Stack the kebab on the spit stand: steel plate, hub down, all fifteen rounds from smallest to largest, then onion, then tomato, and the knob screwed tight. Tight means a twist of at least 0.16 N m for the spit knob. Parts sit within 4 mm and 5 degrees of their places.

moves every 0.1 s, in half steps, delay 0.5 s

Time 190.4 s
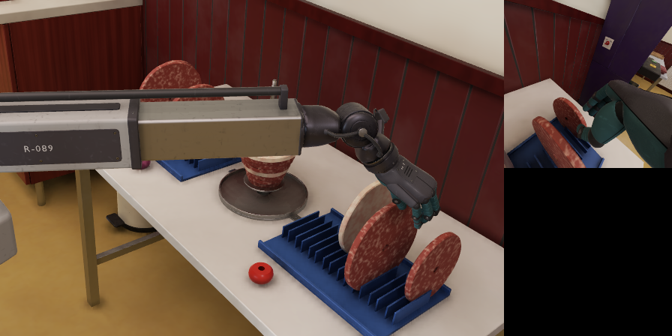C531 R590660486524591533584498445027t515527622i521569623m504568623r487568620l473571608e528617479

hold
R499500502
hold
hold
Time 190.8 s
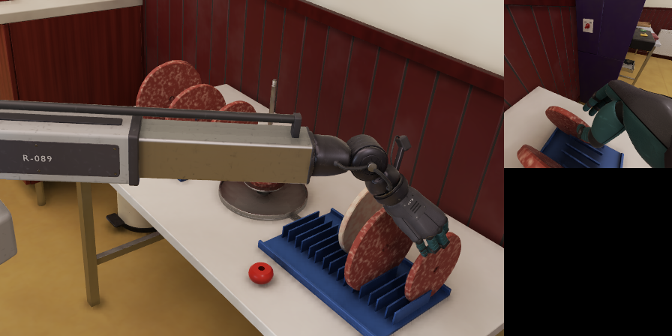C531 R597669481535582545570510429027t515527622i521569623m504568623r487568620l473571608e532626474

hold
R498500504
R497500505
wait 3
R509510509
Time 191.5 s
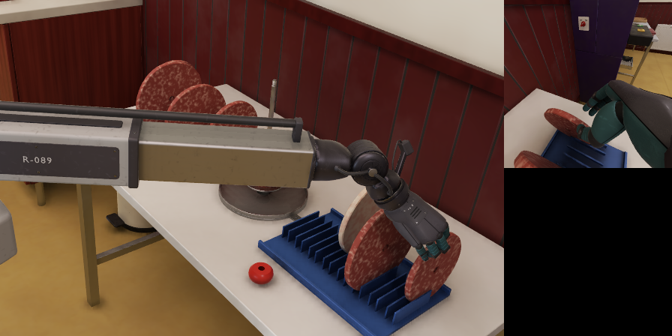C531 R597670481537581546568511427027t515527622i521569623m504568623r487568620l473571608e533628473

R520522519
R524534523
R522536522
R521536520
R519534516
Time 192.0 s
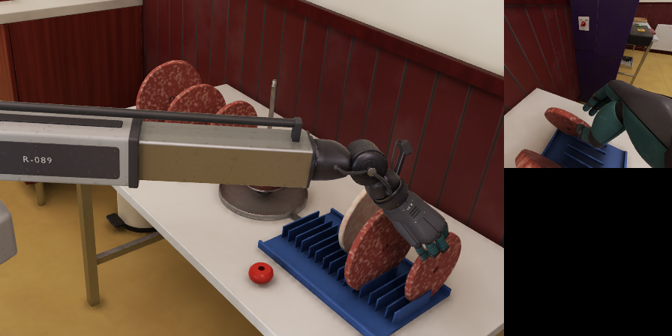C531 R597670481536581546568511427027t515527622i521569623m504568623r487568620l473571608e532628474

R515528514
R512520511
R505510507
hold
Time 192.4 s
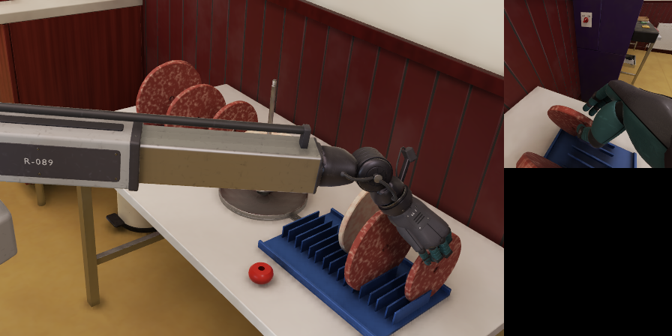C531 R601676484536581546568511427027t515527622i521569623m504568623r487568620l473571608e537633477

R499500502
hold
hold
hold
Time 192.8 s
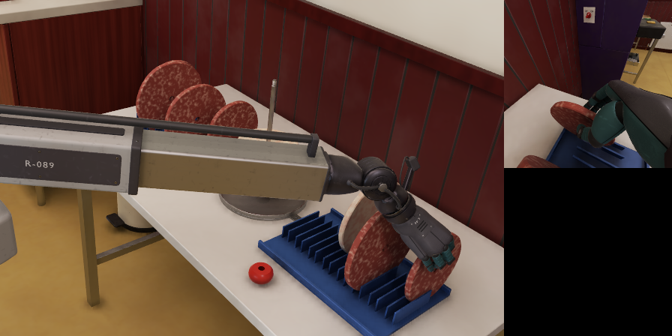C531 R605683488536581546568511427027t515527622i521569623m504568623r487568620l473571608e540638479

Rt500503500i500498500m500497500r500496500l500501500
Rt500504500i500497500m500496500r500495500l500499500
Rt500504500i500496500m500496500r500495500
Rt500504500i500496500m500496500r500495500l500499500
Rt500504500i500496500m500496500r500495500l500499500
Rt500504500i500496499m500496500r500494500l500499500
Rt500504500i500496499m500495500r500494500l500498500
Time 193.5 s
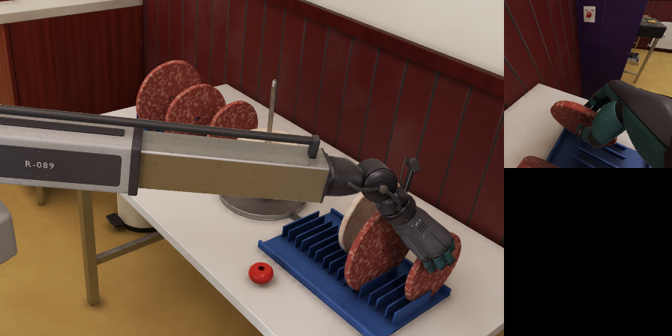C531 R605683488536581546568511427026t515527622i521568623m504568623r487568620l473571608e541639479

Rt500499500m500495500r500499500
Rm500501500
Ri500500501m500501500
Rl500499500
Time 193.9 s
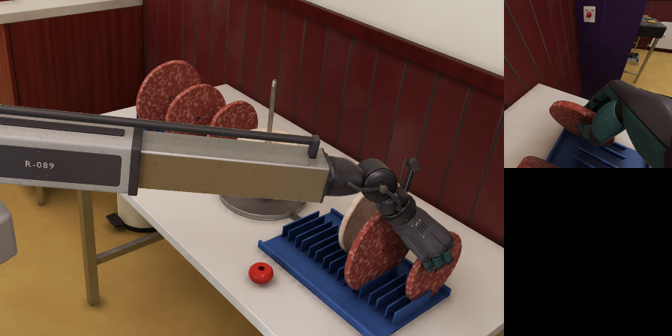C531 R605683488536581546568511427016t515532622i521563623m504562623r487561620l473570608e541639479

hold
Ri500498500
Ri500496499
Ri500495499l500496500
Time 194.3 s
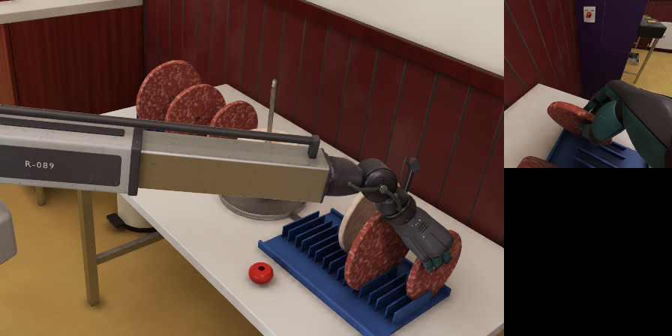C531 R605683488536581546568511427013t515531622i521560622m504560623r487559620l473568608e541639479

Rt500503499i501500500m500499499r501498499l500493500
Rt502516494i500494498m500495498r501497499l500490499
Rt504529487i499487496m500491496r501495498
Rt505535481i498481492m500489495r500495498
Rt505533482r500494498l500498500
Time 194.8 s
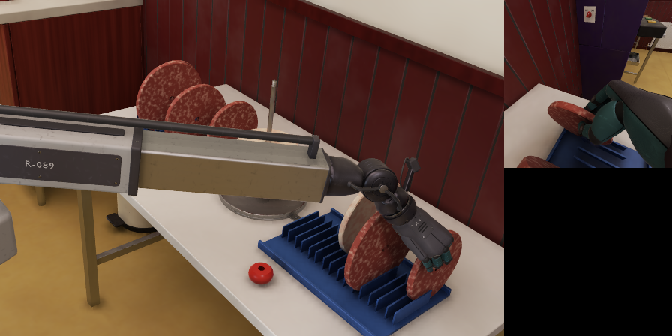C531 R605683488536581546568511427013t515531622i521559622m504561623r487560620l472567608e541639479

Rt505533482i500480492m501489495l501502500
Rl501501500
Rl501499500
hold
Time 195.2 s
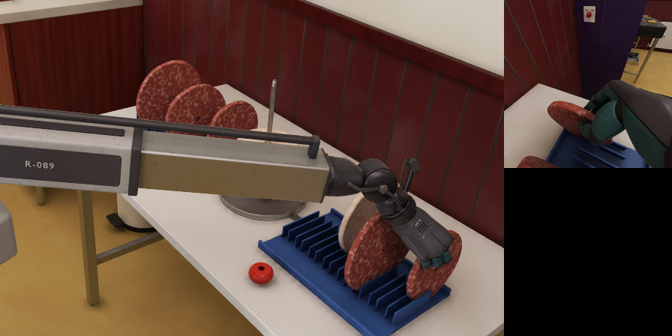C531 R605683488536581546568511427010t515534621i522558622m504559623r488559620l472558607e541639480

R496492500500502500500
R492480498496506498500
R487466495494508495500
R481454493490508493500
R479438489494506495500i503479492l500498500
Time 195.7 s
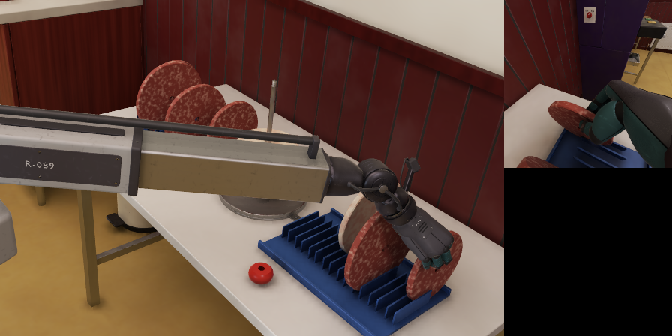C531 R605683488537581546568511427008t514535621i517558621m503559622r487559620l473558608e541639479

R481426488
R488418492504504500500
R503402499511502501500t502531483i500477491r501497499l500498500
R512392506517502502500
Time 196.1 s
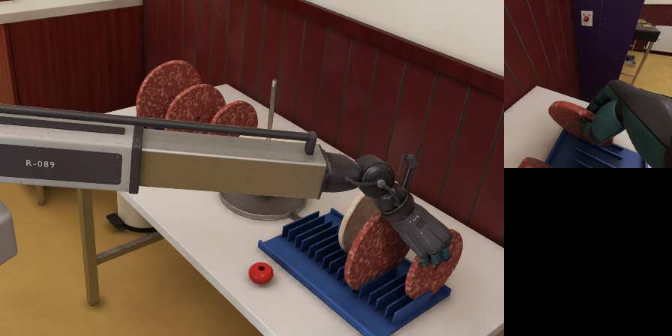C531 R604680487539581543566508425008t514535621i517558621m503559622r487559619l473557608e538637480

R515390514519502503500
R512392524523500503500t501531483i497479492
R505396534527500505500
R493404546531500509500
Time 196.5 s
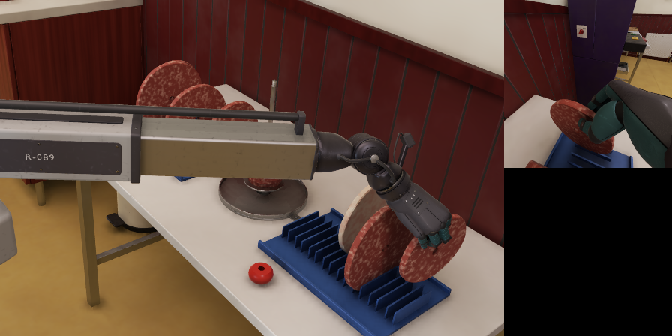C531 R601666484543581540563505423008t517536621i520560622m504558622r487556619l473555607e534625480

R478412561537498512500t502535481i491486494m501491496r500497499l501500500
R461430572539498515500
R447450578540498518500t504536481i493485495m501492497l502499500
R436470582539496520500t505533482i498480492m500491496l500499500
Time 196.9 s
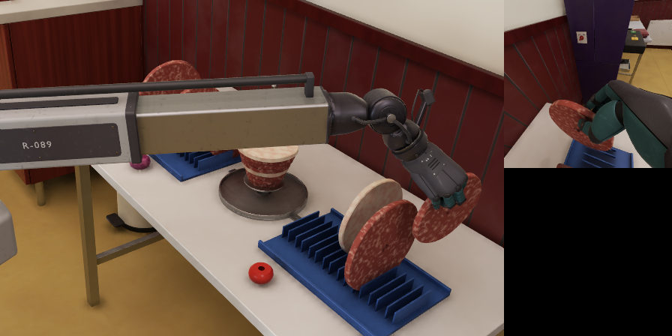C531 R603644487542576550562517424008t517535621i525559622m504558622r488557619l472555607e538605478

R431482584537494519500i500477491m500489495
R426492584537494521500
R425498581535494520500
R423502582535494520500
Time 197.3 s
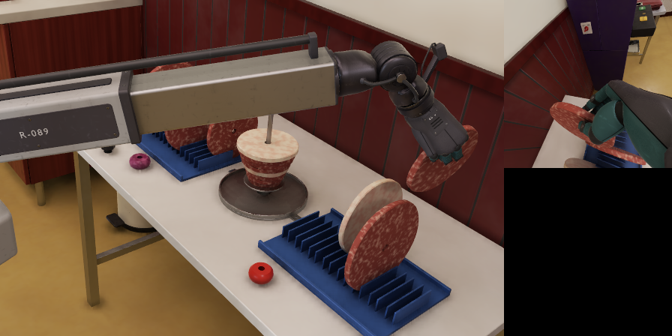C531 R601627497537566566560537429008t515534622i524557622m504557622r488557619l473555607e537589480

R423504582535494520500
R421504581536494523500
R421504581536494523500
R422506579534492522500
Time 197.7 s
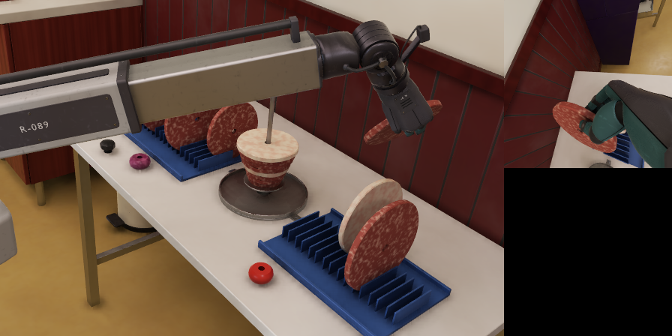C531 R587621515527550582555562444008t514535621i520559622m504558622r488557619l473554607e530586485

R420508578534492522500
R418512577532492521500
R416518574532492521500
R414524573532492521500
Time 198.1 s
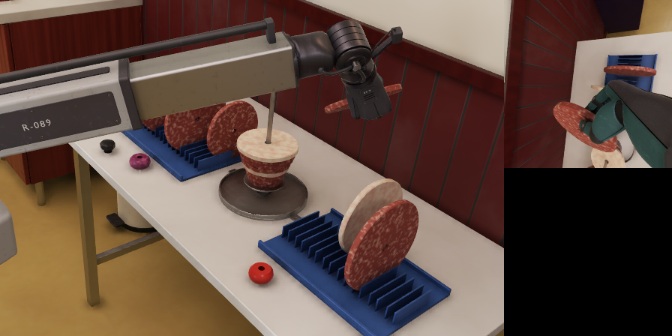C531 R569620534517529594544583466008t514535621i519559622m503558622r488557619l473554607e520589491

R416526569530492520500
R423528564526490520500
R433528553520492517500
R449524539516494513500
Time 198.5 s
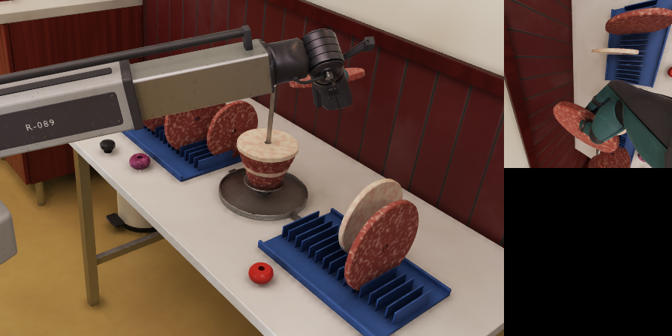C531 R552620550510509599532594489008t514535621i519559622m503558622r488557619l473554607e511595497

R468516524510496507500
R482510513506496505500t507532482r500498499
R491506509
R496502504
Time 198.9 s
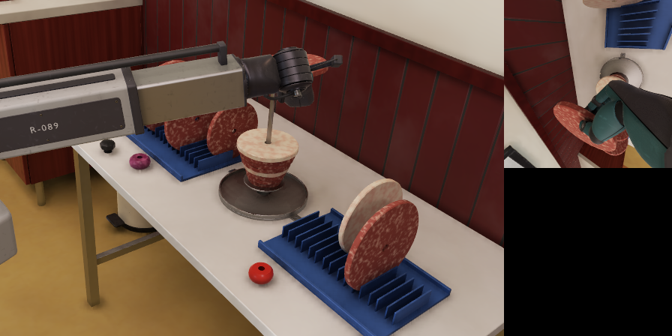C531 R534625564505489599518598510008t514535621i519559622m503558622r488557619l473554607e500606503

hold
hold
R499500502502500501500
hold
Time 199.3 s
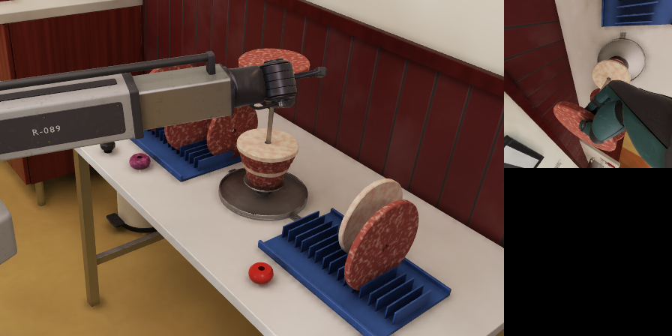C531 R527628569503482598512598517008t514535621i519559622m503558622r488557619l473554607e495612506

hold
R506510501
R512520499501500503500
R513526500r500499500
